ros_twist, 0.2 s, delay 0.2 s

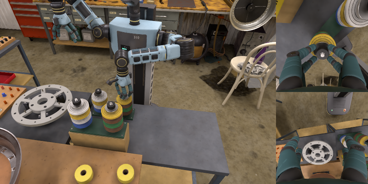R 329 -316 1168, 0 0 -100, 0 100 0, 112, tips 19 -66 131, 19 66 131, -19 66 131, -19 -66 131. L 452 66 951, 0 1 -100, -63 -78 0, 27, tips 19 21 131, 19 -22 131, -19 -22 131, -19 22 131. Base. Camera 1119 346 1610, -71 -21 -67, -29 96 1

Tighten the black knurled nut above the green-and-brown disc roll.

right_twist: {linear: {x: 0.000, y: 0.000, z: 0.000}, angular: {x: 0.00, y: 0.00, z: 0.00}}
right_gripper: {position: 0.112}
right_thumb: {thumb_x: 0.000, thumb_y: 0.000, thumb_z: 0.000}
right_index: {index_x: 0.000, index_y: 0.000, index_z: 0.000}
right_middle: {middle_x: 0.000, middle_y: 0.000, middle_z: 0.000}
right_ring: {ring_x: 0.000, ring_y: 0.000, ring_z: 0.000}
left_twist: {linear: {x: 0.000, y: -0.001, z: 0.003}, angular: {x: 0.01, y: 0.03, z: 2.07}}
left_gripper: {position: 0.027}
left_thumb: {thumb_x: 0.000, thumb_y: 0.000, thumb_z: 0.000}
left_index: {index_x: 0.000, index_y: 0.000, index_z: 0.000}
left_middle: {middle_x: 0.000, middle_y: 0.000, middle_z: 0.000}
left_ring: {ring_x: 0.000, ring_y: 0.000, ring_z: 0.000}
cmd_vel: {linear: {x: 0.000, y: 0.000}, angular: {z: 0.00}}
